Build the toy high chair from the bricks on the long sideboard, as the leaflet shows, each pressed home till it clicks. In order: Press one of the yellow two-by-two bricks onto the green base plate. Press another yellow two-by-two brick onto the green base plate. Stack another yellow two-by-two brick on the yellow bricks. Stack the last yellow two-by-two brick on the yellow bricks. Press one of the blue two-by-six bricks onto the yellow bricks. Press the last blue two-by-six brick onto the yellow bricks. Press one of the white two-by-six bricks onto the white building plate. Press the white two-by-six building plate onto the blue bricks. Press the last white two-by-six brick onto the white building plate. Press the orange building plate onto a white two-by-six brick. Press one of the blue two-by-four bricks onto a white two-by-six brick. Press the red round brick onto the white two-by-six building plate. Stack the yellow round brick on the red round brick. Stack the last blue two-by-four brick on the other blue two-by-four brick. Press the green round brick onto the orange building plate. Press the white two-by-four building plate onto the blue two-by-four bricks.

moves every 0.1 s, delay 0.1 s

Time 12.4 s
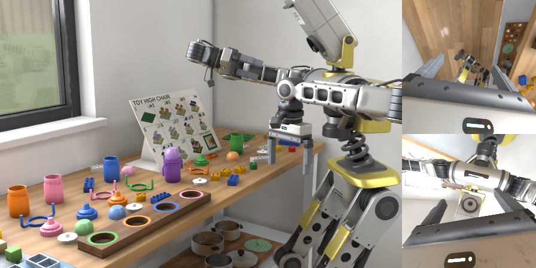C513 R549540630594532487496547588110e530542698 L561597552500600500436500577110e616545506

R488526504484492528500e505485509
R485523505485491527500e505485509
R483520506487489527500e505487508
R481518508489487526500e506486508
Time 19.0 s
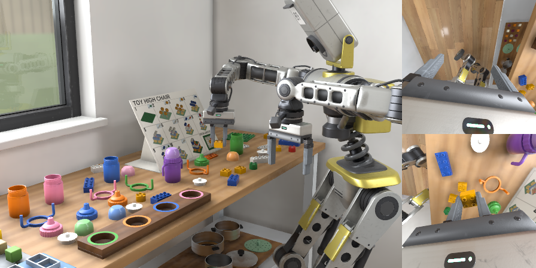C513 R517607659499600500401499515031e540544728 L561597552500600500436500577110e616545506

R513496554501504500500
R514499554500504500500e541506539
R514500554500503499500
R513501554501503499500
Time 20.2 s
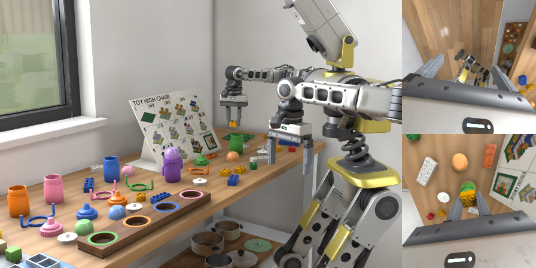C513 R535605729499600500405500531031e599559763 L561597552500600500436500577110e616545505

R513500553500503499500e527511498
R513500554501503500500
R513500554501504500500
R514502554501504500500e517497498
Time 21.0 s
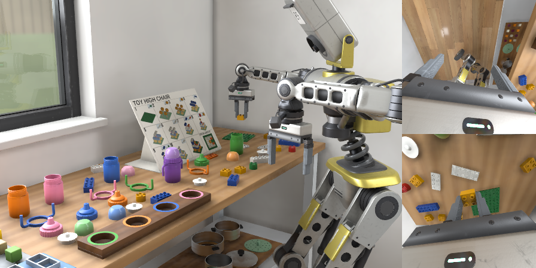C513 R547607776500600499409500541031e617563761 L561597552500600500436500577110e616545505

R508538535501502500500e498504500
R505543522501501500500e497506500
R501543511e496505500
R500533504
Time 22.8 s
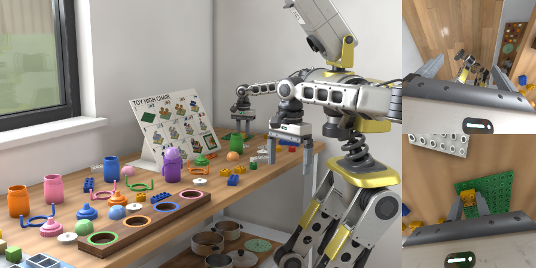C513 R550632792500600500409500542031e614564762 L561597552500600500436500577110e616545505

R500504500
R500506500
R500508500
R500510500
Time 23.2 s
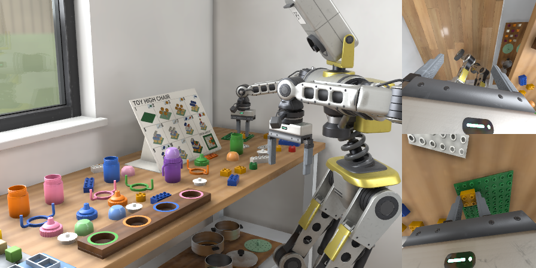C513 R550632792500600501409499542031e614564762 L561597551500600500436500577110e616545506

R500511500
hold
hold
R500504500
R500499500
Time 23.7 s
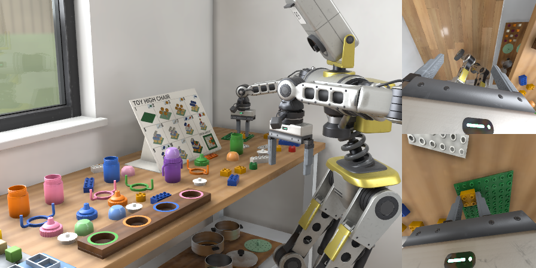C513 R550632792500600501409500542031e614564762 L561597551500600500436500577110e616545505

R500497500
hold
hold
hold
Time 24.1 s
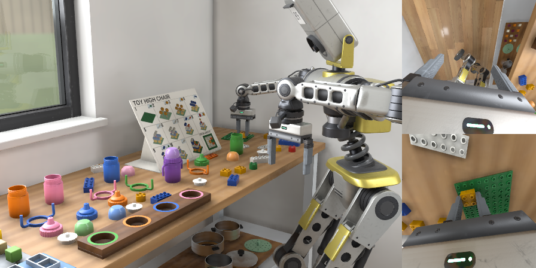C513 R550632792500600500409500542031e614564762 L560597552500600500436500577110e616545505

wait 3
R498500499
R496500499
hold
R499501500
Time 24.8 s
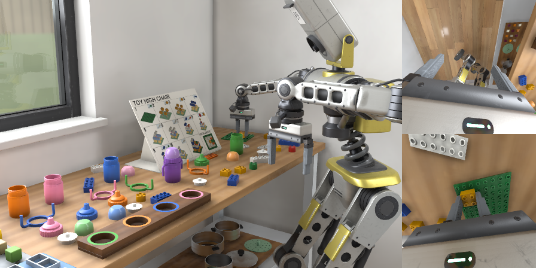C513 R549632792500600500409500542031e614563762 L560597552500600500436500577110e616545505

hold
R500501500
R500502500
R500503500
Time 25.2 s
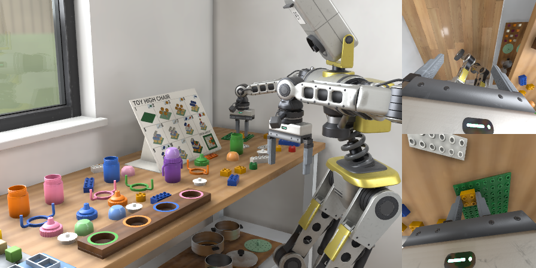C513 R549632792500600500409500542031e613563762 L561597552500600500436500577110e616545505

R500504500
R500506500
R500508500
R500510500
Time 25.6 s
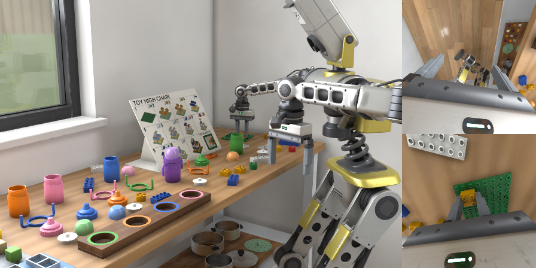C513 R549632792500600501409500542031e613563762 L561597551500600500436500577110e616545506

hold
hold
R500504501e502505499
R500499501
R500498501
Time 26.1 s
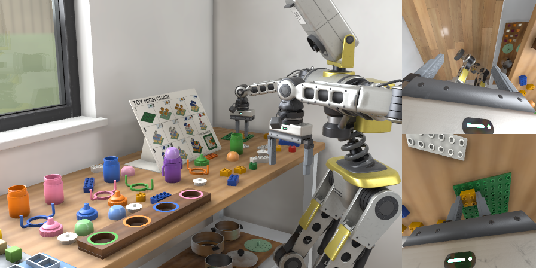C513 R549632792500600501409500542031e613564762 L561597551500600500436500577110e616545505

hold
R500500500
R500503500
R500504500
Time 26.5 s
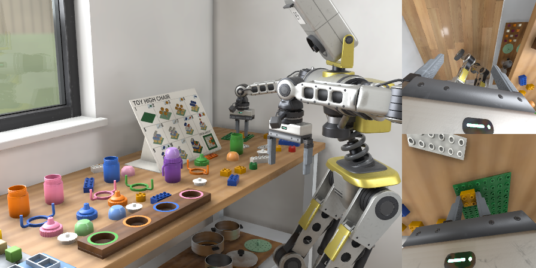C513 R549632792500600500409500542031e613564762 L561597552500600500436500577110e616545505

R500505500
R500507500
R500508500
R500507500
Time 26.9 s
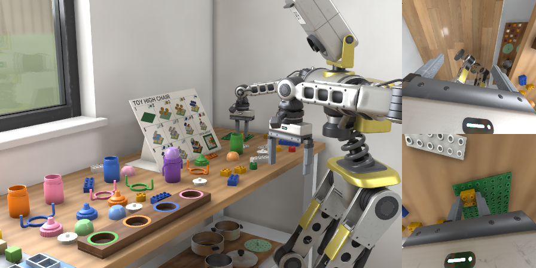C513 R549633792500600500409500542031e613564762 L561597551500600500436500577110e616545505

R500506500
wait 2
R500502500
R500499500500500500512
hold
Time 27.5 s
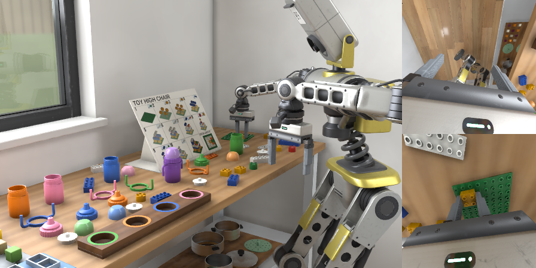C513 R549633792500600500409500542031e613564762 L561597551500600500436500577110e616545505

hold
hold
R500497500
R500486500
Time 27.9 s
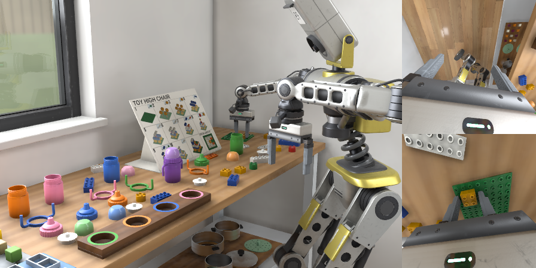C513 R549633792500600500409500542043e613564762 L561597552500600500436500577110e616545505

R500473498
R500462490500501500500e508500499
R499458479499502500500e507502499
R497464467499502500500e509501498
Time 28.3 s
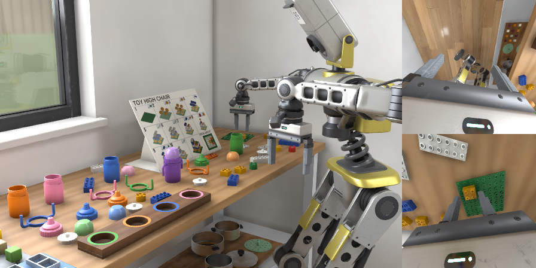C513 R549623791500600500410500543043e615563762 L561597552500600500436500577110e616545506

R496474457500503500500e506499499
R496484451500503500500e504501499
R496492448500503499500e500501500
R495496446499504500500e498501500
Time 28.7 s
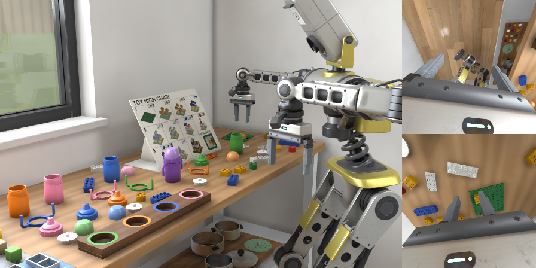C513 R547610773500600500411499546043e618564761 L561597552500600500436500577110e616545506

R495499446499504500500e494500501
R495500446499503500500e490498502
R495501446499503500500e486497503
R495500446499503500500e479495503
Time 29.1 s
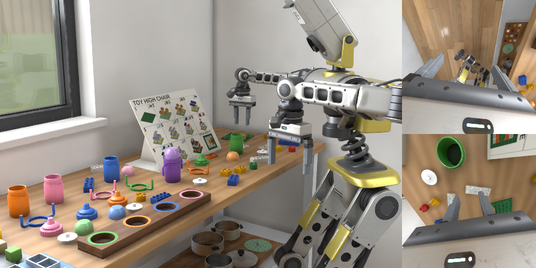C513 R545609750500600500414500551043e616563762 L561597552500600500436500577110e616545505

R496501446499504500500e475494503
R496501447500504500500e468492502
R495500447500504500503
R495500447499503500500
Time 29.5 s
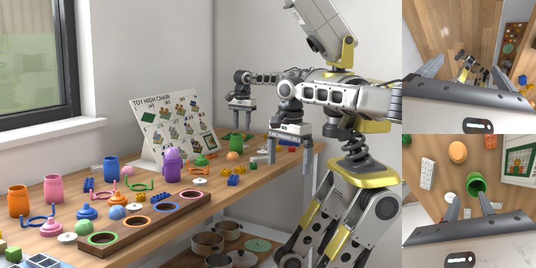C513 R543609727500600501417499555043e605561763 L561597552500600500436500577110e616545506

R495500447499503500500
R496500447499504500500
R496500447499504500500
R495501447500504500500e443484479
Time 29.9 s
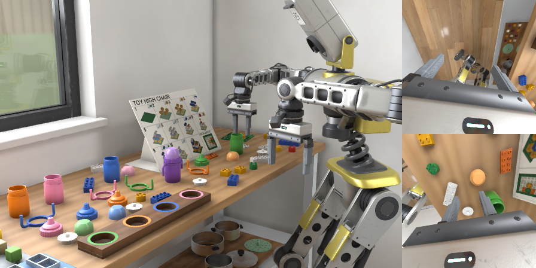C513 R541609704500600500420500559046e585555761 L560597552500600500436500577110e616545506

R495503447500504500500e443482473
R495507448499504500500
R496513450499503500500
R496522457500503500500
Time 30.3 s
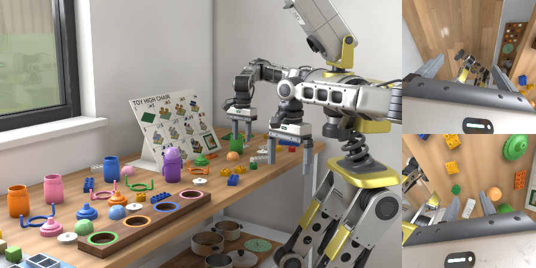C513 R539611681500600500423500564046e560549749 L561597552500600500436500577110e616545505

R496529466
R498528479499501500500
R499522491
R499512498
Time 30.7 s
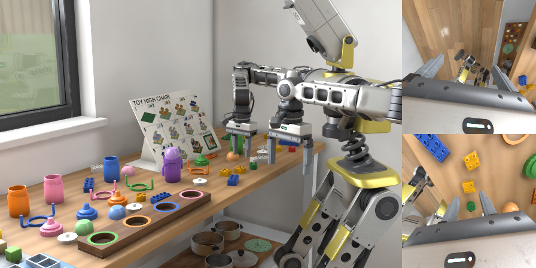C513 R538622666501600501425500566046e545551735 L560597552500600500436500577110e616545506

hold
hold
hold
hold
R499513501e498502497
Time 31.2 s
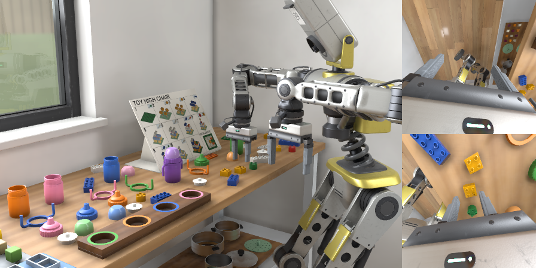C513 R537625665500600500425500566046e544553735 L561597552500600500436500577110e616545505

R499526501
R499528501
R500521500
R500511500
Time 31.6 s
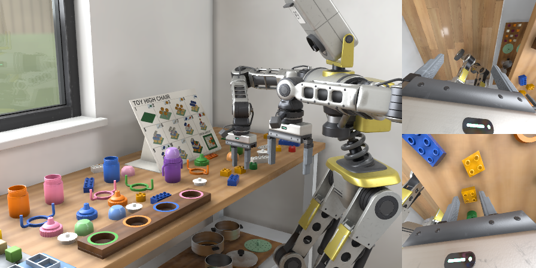C513 R537633665500600500425500566046e543556734 L560597552500600500436500577110e616545505

hold
hold
R500499500500500500460
R500499500500500500460
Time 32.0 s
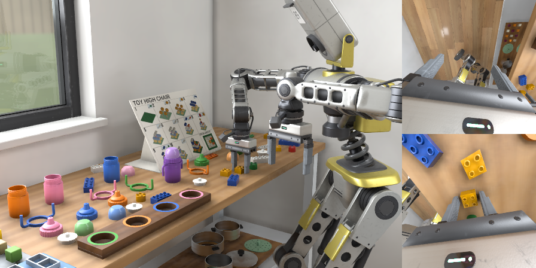C513 R537636665500600500425500566046e543557733 L561597552500600500436500577110e616545505

R500500500500500500460
hold
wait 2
R500486500
R500470501
